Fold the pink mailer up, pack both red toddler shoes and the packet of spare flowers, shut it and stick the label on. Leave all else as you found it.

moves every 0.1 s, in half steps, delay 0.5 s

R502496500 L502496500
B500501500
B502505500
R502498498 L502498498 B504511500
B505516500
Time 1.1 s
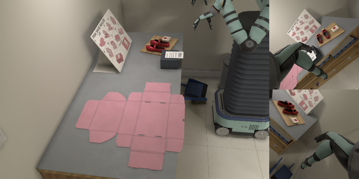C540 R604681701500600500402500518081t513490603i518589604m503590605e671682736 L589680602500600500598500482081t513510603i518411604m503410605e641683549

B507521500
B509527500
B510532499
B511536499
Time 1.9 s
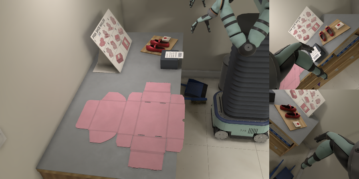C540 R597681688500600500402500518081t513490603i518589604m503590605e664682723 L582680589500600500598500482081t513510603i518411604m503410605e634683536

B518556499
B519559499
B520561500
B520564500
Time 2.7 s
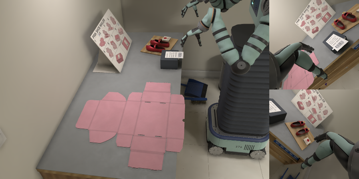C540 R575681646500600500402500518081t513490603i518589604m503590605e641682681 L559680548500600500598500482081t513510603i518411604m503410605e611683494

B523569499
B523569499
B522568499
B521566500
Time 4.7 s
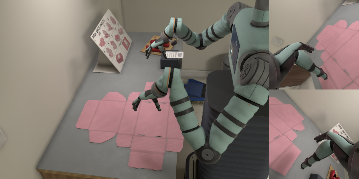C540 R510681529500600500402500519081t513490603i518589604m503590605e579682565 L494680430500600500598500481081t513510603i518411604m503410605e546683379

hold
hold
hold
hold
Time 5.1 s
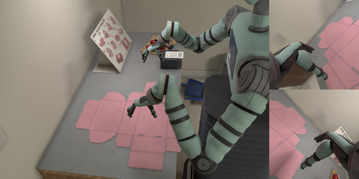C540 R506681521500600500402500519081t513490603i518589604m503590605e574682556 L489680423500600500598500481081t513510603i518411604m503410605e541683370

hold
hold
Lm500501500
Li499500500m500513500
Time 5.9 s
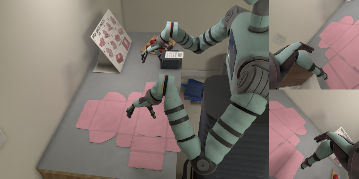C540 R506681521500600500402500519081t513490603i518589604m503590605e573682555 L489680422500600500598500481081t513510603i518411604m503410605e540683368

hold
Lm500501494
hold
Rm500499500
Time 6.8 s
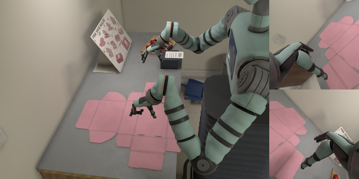C540 R506681521500600500402500519081t513490603i518589604m503589605e573682555 L489680422500600500598500481060t513511603i513412604m505463563e540683368

hold
Rm500499494
hold
R496504497500492502500t500505501i499495501 L498504500502508500500t500495501i500506501
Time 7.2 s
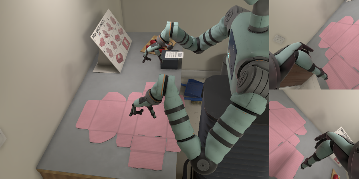C540 R506681521500600500402500519066t513490603i515589604m504547588e573682555 L489680422500600500598500481060t513511603i513412604m505463563e540683368

R487518495497478504500t500509500i499490499 L487518502504522503500t500491500i500511495
R480526496497468505500t500512496i500489496 L481526504505530505500t500488495i500512492
R478526496498464508500t500513489i500488489 L479528502505534505500t500487489i500509489
R478526496498464508500t500512487i500490488 L479528502505534507500t500488487i500507488
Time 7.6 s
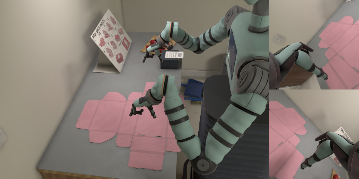C540 R506681521500600500402500519061t513489603i513589604m505537563e573682555 L489680422500600500598500481060t513511603i513412604m505463563e540683368

R479528494496464507500t500510497i500494499m500500499 L477528502505534507500t500490497i500505499m500500499
R479528494496464507500t500499499i500501499 L477528502505534505500t500500499i500500498m500500499
R476528495496464507500t500501498i500500499 L479530502505534505500t500498498i500500499
R476528495496464507500t500508497i501490495m500500499 L479530504505534505500t500492498i501509496m500500499
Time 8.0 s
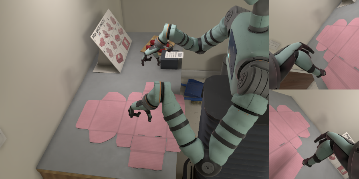C540 R501686520497600498400497498041t513502601i513575601m505537563e577684556 L485685423499600503592503461040t513498600i513427598m505463563e545686367

R478528496496466507500t501519496i503481493m500500497 L479528502505534507500t500502498i500500498m500500501e502506509
R478528496496466507500t500498498i500500497m500500501 L479526502507532507500t500500499i500501500m500500501
R478526496496464507500t499494498i499507499e490502490 L479528502505532505500t500503498i500496500
R476526495496466507500t499490499 L479528504505534505500
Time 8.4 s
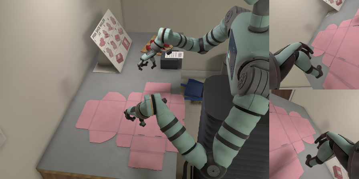C540 R496693518493600495405492471033t513508595i513571595m505537562e579684556 L480693424496600507578508438032t513491595i513430594m505463562e548687365

R477526493496466507500 L479528504505534505500i500499499
R479528494498464508500 L477528502505534507500
R478528496498464508500 L477526502505534507500
R478534496497470505500 L479534504503530505500
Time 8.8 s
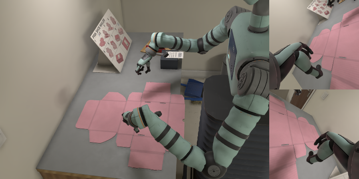C540 R490700517491599490417487446024t513514592i514564591m505537562e578684556 L474700425495599512559513421029t513490592i513432592m505463563e547687367

R476544497497476505500 L478546506503524505500
R474562497499484504500 L476562507502514502500
R472580498 L474580509500506502500
R480566498 L480568508
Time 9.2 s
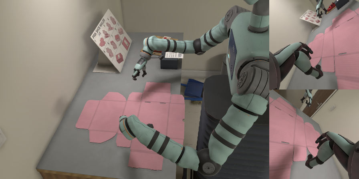C540 R485706516489598486433482428030t513510591i513569591m505537563e575683554 L469706425494598517539518410030t513490591i513431591m505463563e544686369

R494530499502500500500 L493530505
hold
hold
R502496500
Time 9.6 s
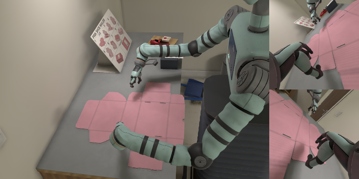C540 R479719515489598482445479419030t513510591i513569591m505537563e568683549 L464719427496598521524521405030t513490591i513431591m505463563e539685375

hold
hold
hold
hold
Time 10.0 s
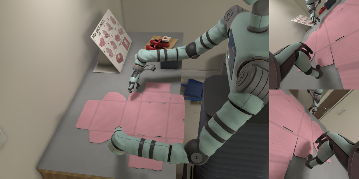C540 R477726515489598483446479419030t513510591i513569591m505537563e565683545 L462726428495598520523521405030t513490591i513431591m505463563e537685379

R504492501 L504492499
hold
hold
hold
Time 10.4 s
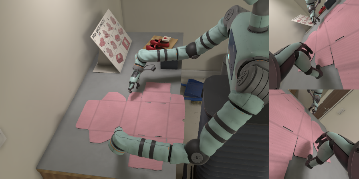C540 R477726515489598483445479419030t513510591i513569591m505537563e565683545 L462726428495598520524521405030t513490591i513431591m505463563e537685379

R502516502 L499516504
R502536502 L500534508
R502536502 L503534507
R502526500 L502526500
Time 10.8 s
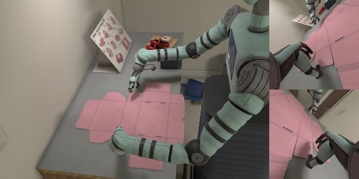C540 R477725515489598483445479419030t513510591i513569591m505537563e565683545 L462725428495598520524521405030t513490591i513431591m505463563e537685379

R502512500 L502512498
Rt499500500 Lt499500500
Rt500499500 Lt499501500
Rt501499500 Lt500502500
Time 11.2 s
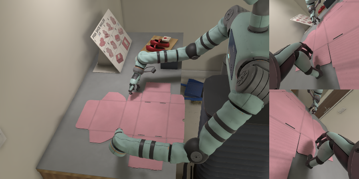C540 R477730516489598483446479419030t513510591i513569591m505537563e565684543 L462730429495598520523521405030t513490591i513431591m505463563e537685381

Rt500499500
R502504498t501499500 L500502502
R501502496t501498500 L501502504t501503500
R499502485 L503502513
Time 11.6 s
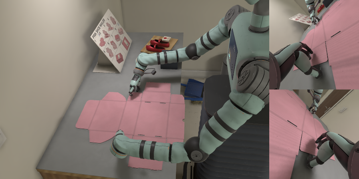C540 R477732516489598483445480419029t512511591i513569591m505537563e564684542 L462732429495598520523520405029t512489591i513431591m505463563e537686382

R498502477 L506500520
R501494484 L505492515
R500484488 L504484511
R500472488t503503499 L504470511t503497499e501502504
R501460484t504504499 L505460515t504496499
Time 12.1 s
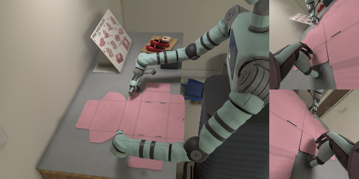C540 R477732515489598483445480419031t512510591i513569591m505537563e564684542 L462732430495598519524520405031t512491591i513431591m505463563e537686382

R501452476t504505498 L507452524t504495498
R499450467t505506498 L510450533t505494498
R496456458t506507498 L510456543t505493498
R495464456t506506498 L507464544t506493498
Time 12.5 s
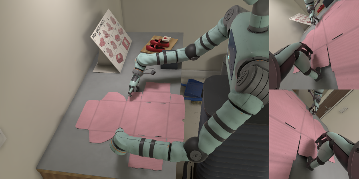C540 R476730513489598483446480419034t511506592i513569591m505537563e564684542 L462731431495598519523520405034t511494592i513431591m505463563e537686382

R498476479t506505498e498504491 L504476521t506495498
R503486507t506502499 L499486494
R504488511t500498500 L500488488t501501500
Rt497496501 Lt498503501
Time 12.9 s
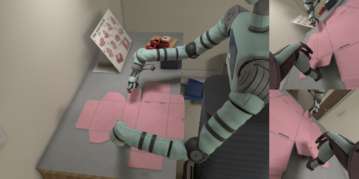C540 R476718508488598484446480418031t510509591i513569591m505537563e563682544 L463718436494598519523520405032t510492591i513431591m505463563e536685382

L505494497t497504501
R504496501
hold
hold
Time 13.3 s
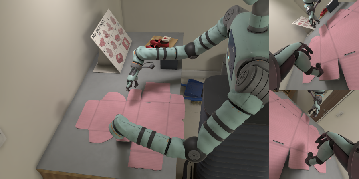C540 R475715507489598483445480419026t516514590i513569591m505537563e563682544 L463715437495598520523520405026t516486590i513431591m505463563e536685381

hold
L502498500
hold
hold
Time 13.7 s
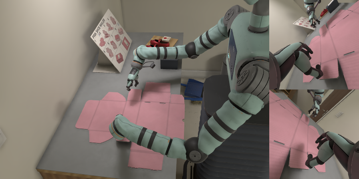C540 R476715507489598483445479419030t513510591i513569591m505537563e563682544 L463715437495598520524521405030t513490591i513431591m505463563e536685381

hold
R503510513 L516488509492512498500t500502501i500497502
R505524524 L531480519482524498500t500507508i500492509
R507528528 L534476521478528498500t500511512i500487514
R506528530 L534476521478528498500t500515512i500487511
R507528524 L536488526484522497500t499514506i500491504
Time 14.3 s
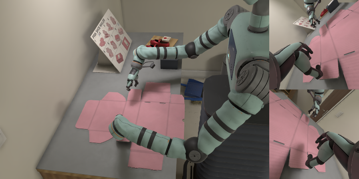C540 R476715507489598483445479419030t513510591i513569591m505537563e563682544 L463715437495598520524521405030t513490591i513431591m505463563e536685381

R505526517 L538506532488516498500t500509501i500494499
R504528509 L541524541494510499500t500505499
R504528503 L541540547498504500500
R501524496 L541546547e528530534
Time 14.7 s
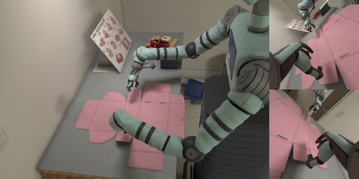C540 R476719511489598483446479419030t513510591i513569591m505537563e564683544 L468712440498600510510510401040t513496598i513423600m505463563e533682381

R500518490 L536546542
R502508492 L522544525
L509538508
L502530500
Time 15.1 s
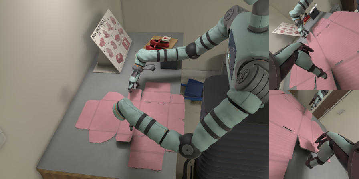C540 R477726515489598482446479419030t513510591i513569591m505537563e565683544 L476714447500600500497500400058t513509604i513414605m505463563e532682383

L500524498
L502520498
R501496496 L502518498
R498490479 L502514498
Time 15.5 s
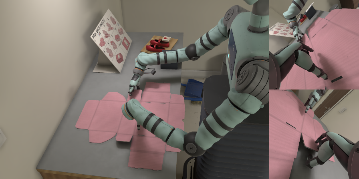C540 R477731514489598483446479419030t513510591i513569591m505537563e564684542 L483725456500600500497500400060t513511603i513413605m505463563e537687389

R493482464 Lt500498501
R491464462 Li501497499
R491450462 Lt501497501
R490454457499506496500 Li501497499
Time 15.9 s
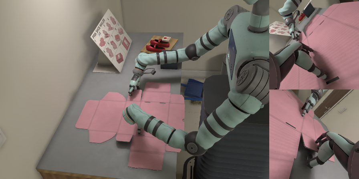C540 R477731514489598483445479419030t513510591i513569591m505537563e564684542 L483731456500600500497500400061t513512603i513413604m505463563e539689391

R488464451496514491500 Lt501496501
R486480450495520485500 Li502497499
R486496456493524482500
R486506460491526482500 L502514498t501495502i502496499
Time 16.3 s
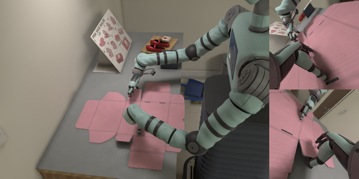C540 R476725507489598483445480419030t513510591i513569591m505537563e563684540 L483731456500600501497501400062t512512603i512412604m505463563e539688391

R487514465489526482500
R488528469489526482500
R488542471489526483500 Lt502495502
R491554476492518488500t505503499m501497499e494502480
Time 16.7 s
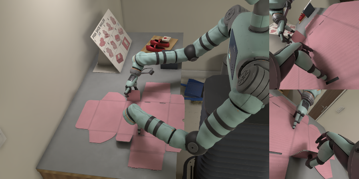C540 R473720498494598482437482425030t513510591i513569591m505537563e560683537 L483731456499600501497501400062t513512602i512412604m505463563e539688391

R494544478496508497500t502501500e493498486
R498526487
Lt501495502
hold
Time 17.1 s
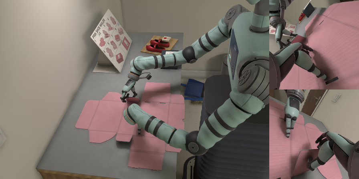C540 R471723488505597475420488442032t511509591i513569591m505538563e556682530 L483731456499600500497500400062t512511603i513410604m505463563e539688391

Rm499501500 Lt501494502i501499500
hold
Rt500499500 Lt502494502
hold
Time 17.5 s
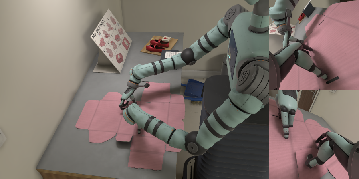C540 R469730485506596472416489447029t513511591i513569591m506536562e555682528 L483731456499600500497500400062t513511603i513410604m505463563e539688391

hold
R502476509502496502500t500498500e503498523
R508444520503492505500
R521424529503490507500 Lt502493502
R539422530504492509500
R567446522505502513500t500501500 Lt501493502
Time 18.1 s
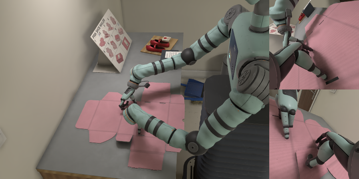C540 R469730485506596472416490447029t513511590i513569591m505537562e555682528 L483731456499600500497500400062t512511603i513410604m505463563e539688391

R592476510507510518500
R600492498506512520500
R598498487505510517500e606548501 Li500501500
R593506472501508515500 Li501500500
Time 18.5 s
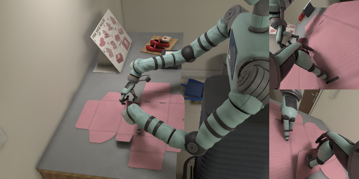C540 R471720488504597474419488443031t513509591i513569591m505537562e557681535 L483731456500600500497500400062t513511603i514410604m505463563e538689391

R592514461502506513500 Lt501492502i500501500
R590516457502504511500
R588516457502504513500
R588514457500504512500
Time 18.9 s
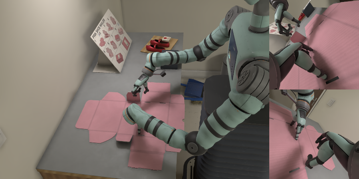C540 R492713490488597480418479447030t513510591i513569591m505537562e581692544 L483731456499600500497500400062t513511603i513410604m505463563e538688391

R588516459500504510500
R588526469501502506500
R584538480 Lt502491503i501502501
R566546489
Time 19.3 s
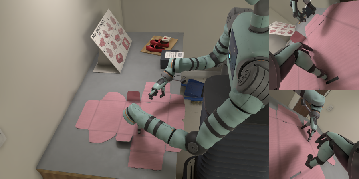C540 R509716483479596482418472451030t513510591i513569591m505537562e598698539 L483731456499600500497500400062t513511603i513410603m505463563e538688391

R546552493 Li501503501
R523550497
R504544501 Li502504501
R498526502 Lt503491502i502506501
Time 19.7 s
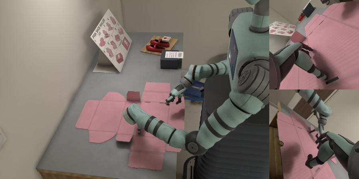C540 R531721474470594483419466453030t513510591i513569591m505537562e626699531 L483731456499600500497500400062t512511603i512410603m505463563e538688391

Li502507502
Li502509503
Li501511504
Li501513504
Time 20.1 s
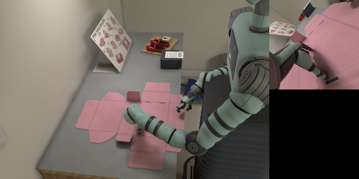C540 R540733472470594483419466453030t513510591i513569591m505537562e633697530 L483731456499600500497500400062t512511603i512410603m505463563e538688391

Lt502489503i501514504
R496500499 Lt502491502i501515503
Lt502492502
Lt502493501
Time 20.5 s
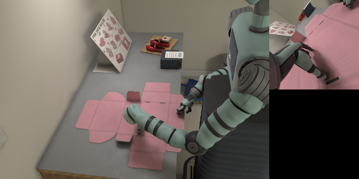C540 R540735472470594483419466453030t513510591i513569591m505537562e633697531 L483731456499600500497500400062t513512603i513410603m505463563e538688391

hold
hold
Lt502494501i502514503
hold
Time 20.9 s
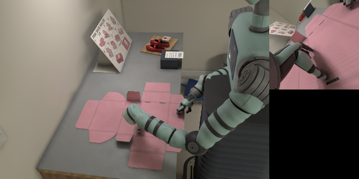C540 R540735472470594483419466453030t513510591i513569591m505537562e632697530 L483731456499600501497501400062t513512603i513412604m505463563e539688391

hold
hold
hold
Lt501494501
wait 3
R487498503
R474498505
R473498505
R473492505
R479468504
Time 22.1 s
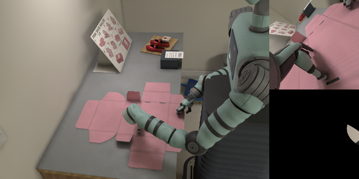C540 R540735472470594483419466453030t513510591i513569591m505537562e632697530 L483731456499600501497501400061t513511602i513412604m505463563e538688391

R481442504t499500500 Li501513503
R471432504500498500500 Li502513503
R460436506499496496500t497502499
R447448510498490489500
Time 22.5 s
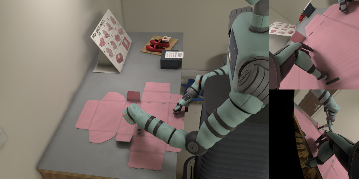C540 R534735473471594483419466453030t514510591i513569591m505537562e627699531 L483731456499600501497501400061t513511602i513413604m505463563e538688391

R434460513497484483500t496504499 Li504512503
R427474516498480481500e385486544
R427488520498482481500t496503499e390478539 Li504512503
R431502519497486485500e408476530 Lt502495501i505512503
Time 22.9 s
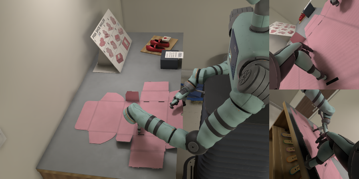C540 R530722475472594482419466452033t515507591i513569591m505537562e621700533 L483730456499600500497500400060t512511602i511414604m505463563e538688391

R438514516498490489500e431480517
R453520513
R470522508t496501499 Lt501495501
R483520503
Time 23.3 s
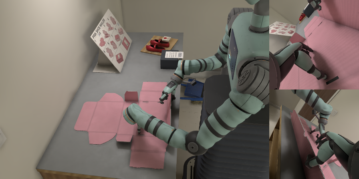C540 R516716478487597478422476443030t514510591i513569591m505537562e598697542 L483730456499600501497501400059t513510602i512414605m505463563e539688391

R491520502
R493520503
R494524501t497499500 Lt501495501
R494524501t497498500
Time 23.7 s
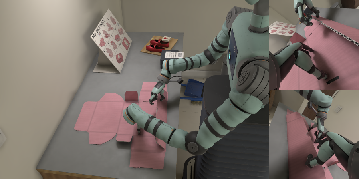C540 R506721480492597476423479440029t513511590i513569591m505537562e587694543 L483730456499600501497501400059t514510602i513414605m505463563e538688391

Rt497497501
Rt497496501
Rt497495501 Lt503496501
Rt497495501 Li504511502
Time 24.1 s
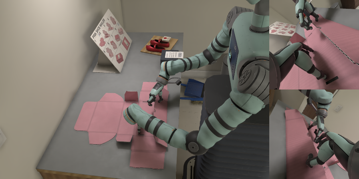C540 R505722481492597477423479440027t512513590i513569591m505537562e586694543 L483730456499600501497501400058t512510603i513415605m505463563e539688391

Rt497495501
Rt497494501 Lt503496501
Lt504496501
hold
Rt496495500 Lt504496500
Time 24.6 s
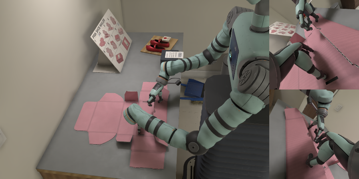C540 R505723481492597477423480440028t513513590i513569591m505537562e586694543 L483730456499600501497501400058t512510603i513415605m505463563e539688391

Rt495496500
hold
Lt504496501
hold
Rt494497500 Lt505496501
hold
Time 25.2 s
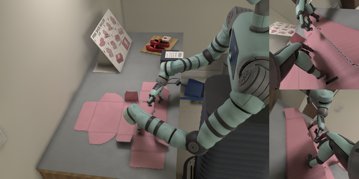C540 R505723480493597477423480440031t514510591i513569591m505537562e586694543 L483730456499600501497501400058t512510603i513415605m505463563e539688391

hold
R512488502499494504500t494495500i500503502
R530462504499492504500t494488506i500506507
R547456497498498508500t496489507i500505507
R561464492500504510500t497492506i500505505
R553464503504500503500t498495504
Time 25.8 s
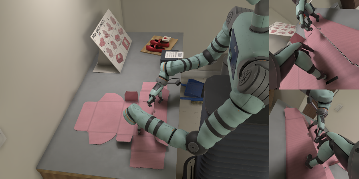C540 R505723480493597477423480440031t514509591i513569591m505537562e586694543 L483730456499600501497501400058t512510602i513415605m505463563e538688391

R536462522507494493500t501500502i500501501 Li501511502
R530466541511486488500t503504501e486470550 Lt503496501
R533472558515482485500t504506499e487460563 Li501511502
R547482569517480487500t503505499 Lt502495501
